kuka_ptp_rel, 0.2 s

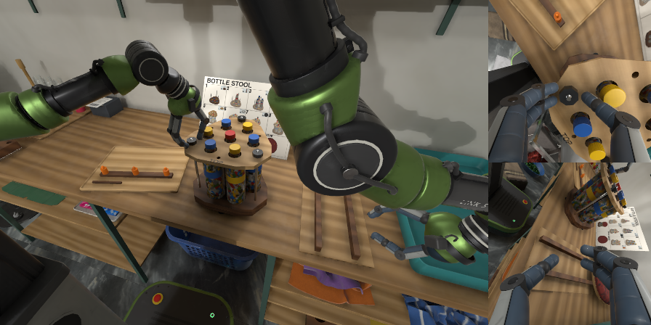R joints 78 22 57 0 -106 -121, 231 -566 178, 41 74 -54, 63 19 75, 32, tips 0 -25 145, 12 24 147, -12 24 147. L joints -46 -7 112 -8 -66 -167, 368 -62 239, 0 -1 -100, 83 -56 0, 35, tips 0 26 145, 12 -25 146, -12 -26 146. Torso joints 844. Base. Camera -124 -343 604, 74 18 -64, 24 -97 0

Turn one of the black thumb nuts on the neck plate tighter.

R: PTP_REL {A1 0.00, A2 0.03, A3 -0.07, A4 0.00, A5 0.03, A6 0.00}
R: GRIP(31.4)
L: PTP_REL {A1 -0.95, A2 1.10, A3 2.21, A4 -1.76, A5 -3.78, A6 2.44}
L: GRIP(35.5)
L: SET_thumb({thumb_x 0.0, thumb_y 1.1, thumb_z -0.1})
L: SET_index({index_x 0.0, index_y -1.5, index_z 0.0})
